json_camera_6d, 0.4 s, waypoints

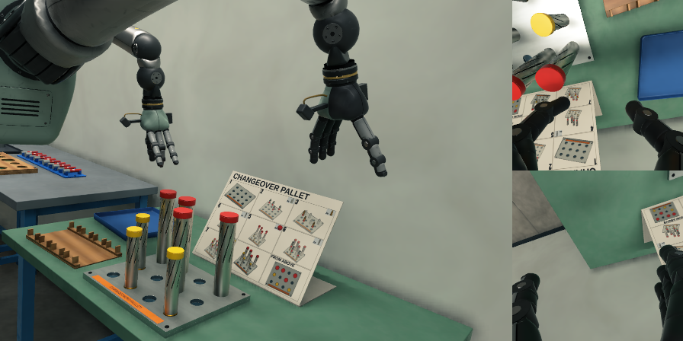R 174 -21 790, 17 91 37, -56 -22 80, 126, tips 0 -75 145, 23 74 147, 0 74 147, -23 74 147. L -292 -35 1232, 1 97 26, -51 -22 83, 61, tips 0 41 145, 23 -102 129, 0 -38 147, -23 -100 131. Base. Camera 524, 12 -98 -18
{"right": {"position": [0.174, -0.021, 0.790], "rotation": [-0.813, 0.342, -0.471, -0.556, -0.217, 0.802], "gripper": 0.126, "thumb": [0.000, -0.075, 0.145], "index": [0.023, 0.074, 0.147], "middle": [0.000, 0.074, 0.147], "ring": [-0.023, 0.074, 0.147]}, "left": {"position": [-0.292, -0.035, 1.232], "rotation": [-0.858, 0.137, -0.495, -0.514, -0.216, 0.830], "gripper": 0.061, "thumb": [0.000, 0.041, 0.145], "index": [0.023, -0.102, 0.129], "middle": [0.000, -0.038, 0.147], "ring": [-0.023, -0.100, 0.131]}, "base": [0.000, 0.000, 0.000]}

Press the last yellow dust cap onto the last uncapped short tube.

{"right": {"position": [0.174, -0.021, 0.790], "rotation": [-0.813, 0.343, -0.471, -0.556, -0.217, 0.802], "gripper": 0.126, "thumb": [0.000, -0.075, 0.145], "index": [0.023, 0.074, 0.147], "middle": [0.000, 0.074, 0.147], "ring": [-0.023, 0.074, 0.147]}, "left": {"position": [-0.293, -0.090, 1.314], "rotation": [-0.845, 0.204, -0.495, -0.533, -0.224, 0.816], "gripper": 0.069, "thumb": [0.000, 0.044, 0.145], "index": [0.023, -0.102, 0.129], "middle": [0.000, -0.042, 0.147], "ring": [-0.023, -0.104, 0.128]}, "base": [0.000, 0.000, 0.000]}
